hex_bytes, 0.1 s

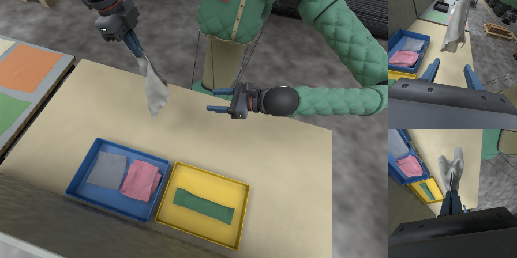R -151 395 418, 28 95 -10, 32 0 95, 3. L 86 514 330, -84 45 29, 33 0 95, 59. Base. Camera 847, 3 92 40, 100 -4 0

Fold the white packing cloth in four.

7EF7FE7B87FF77B802FFF7DE81D82C804864807834800800800
